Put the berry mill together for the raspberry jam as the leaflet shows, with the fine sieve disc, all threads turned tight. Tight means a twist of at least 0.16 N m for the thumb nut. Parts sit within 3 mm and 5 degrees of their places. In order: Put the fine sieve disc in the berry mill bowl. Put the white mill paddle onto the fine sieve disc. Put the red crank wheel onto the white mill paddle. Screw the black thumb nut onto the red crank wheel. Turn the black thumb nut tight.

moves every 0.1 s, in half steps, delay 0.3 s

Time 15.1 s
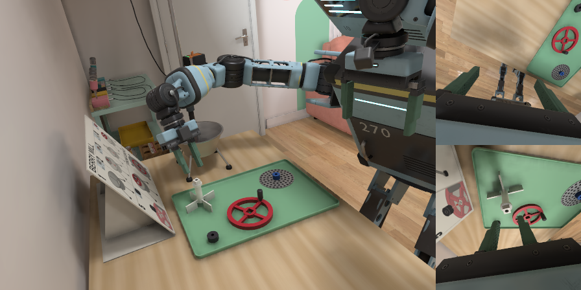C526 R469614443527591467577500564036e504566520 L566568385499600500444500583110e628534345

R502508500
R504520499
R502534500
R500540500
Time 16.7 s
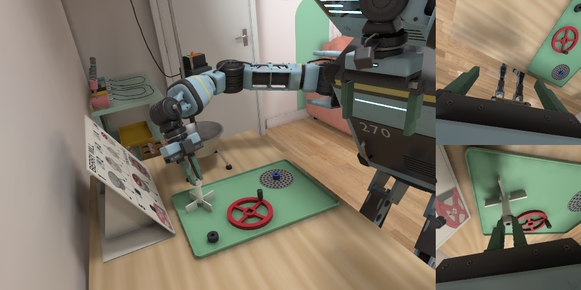C526 R469623443527590467577500564015e503571520 L566568385499600500444500583110e628534345

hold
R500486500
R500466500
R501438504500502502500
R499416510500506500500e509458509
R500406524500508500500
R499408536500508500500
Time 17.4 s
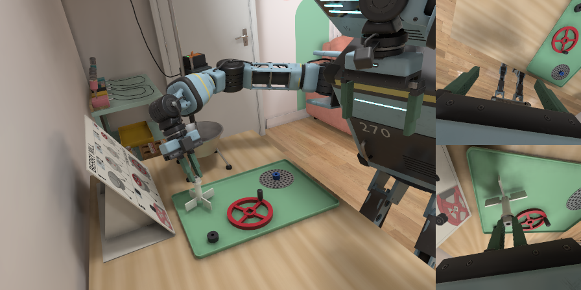C526 R469619443527590467577500563015e503569520 L566568385499600500444500583110e628534345

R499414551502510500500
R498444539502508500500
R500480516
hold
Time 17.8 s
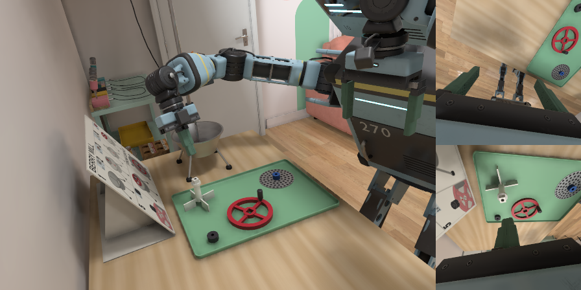C526 R469600448525591466581501559000e506561524 L566568385499600500444500583110e628534345

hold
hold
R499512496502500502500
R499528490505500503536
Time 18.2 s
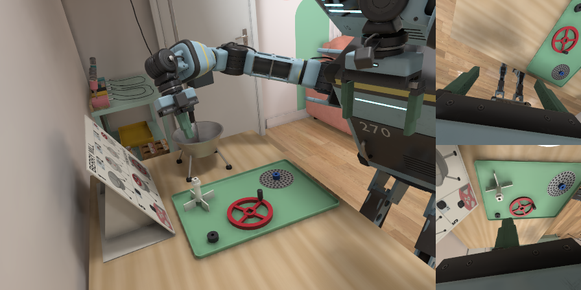C526 R469593453523591465583500556000e507558528 L566568385499600500444500583110e628534345

R497550482509500507500
R496568474514502510500
R496570472514502510500
R497564476513500508500
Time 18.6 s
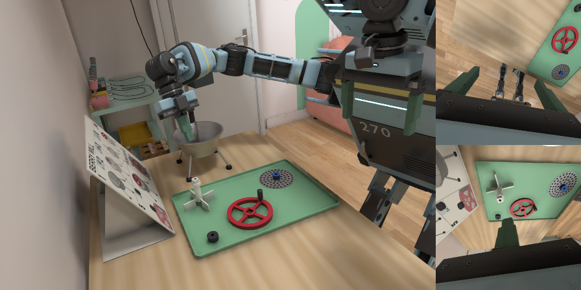C526 R469595452522592467583500556000e507559527 L566567385499600500444500583110e628534345

R497546482509500505500
R498526488505500503500
R499510494
hold
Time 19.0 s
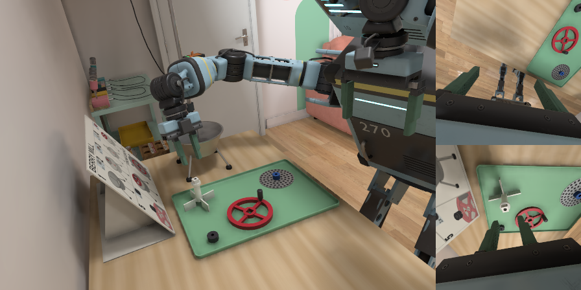C526 R468610447516596477583500556036e505562521 L566568385499600500444500583110e628534345

hold
hold
R500510500
R502522500498502500500
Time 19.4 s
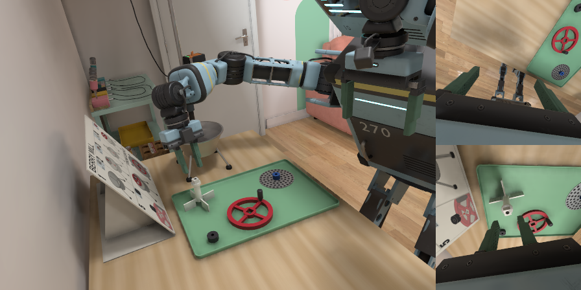C526 R468614445515597479583500556036e504563519 L566568385499600500444500583110e628534345

R502536500e499508506
R500540500500500500500
R500532498
R500520498
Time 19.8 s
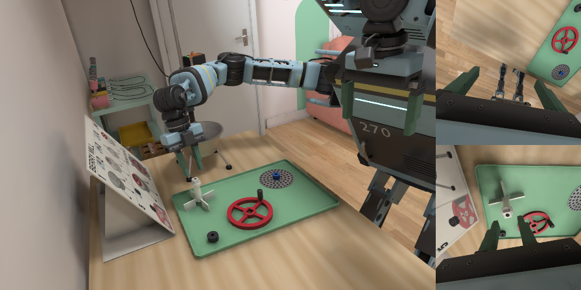C526 R468618445514596478584500555036e504565520 L566568385499600500444500583110e628534345

R500510500
hold
hold
R500500500500500500464
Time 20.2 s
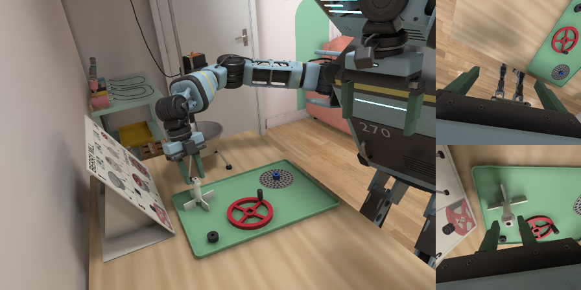C526 R468623445514597478583500555036e504566520 L566568385499600500444500583110e628534345

hold
hold
hold
hold
hold
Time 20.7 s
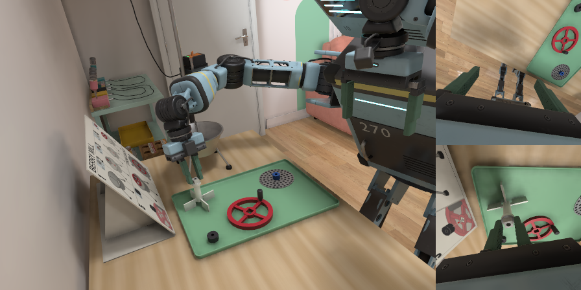C526 R468623445514597478583500555015e504567520 L566568385499600500444500583110e628534345

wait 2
R500486500
R500468502
R501438504500502500500
R499416508500504500500
R499406520500506500500
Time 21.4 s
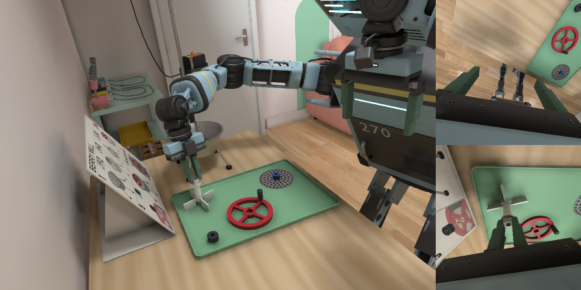C526 R468622445514597478583500555015e504566520 L566568385499600500444500583110e628534345

R501410536500506500500e514460524
R499412549500506500500
R499418559500508500500
R499426565500508500500
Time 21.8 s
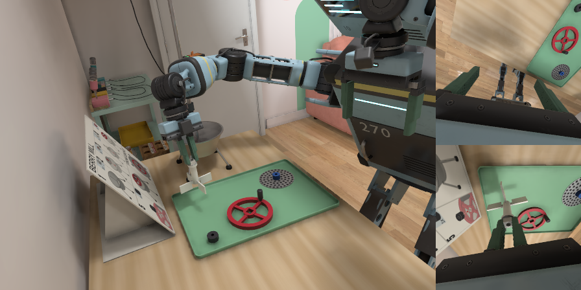C526 R468606447514597478585500553015e505560522 L566568385499600500444500583110e628534345

R500430571500508500500
R499436577502508500500
R500442583502508500500
R501450587500508500500e521488549
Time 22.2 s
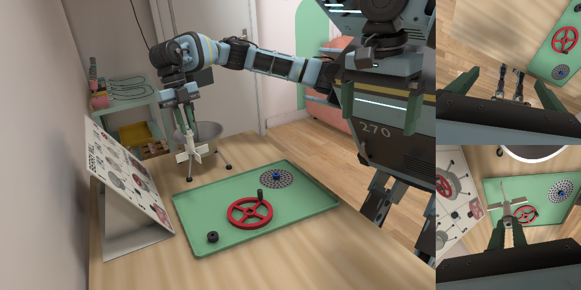C526 R468586462512596476588501547015e510553533 L566568385499600500444500583110e628534345

R499460591500508500500
R500476595500508500500
R500494595500506500500
R498516585502504498500
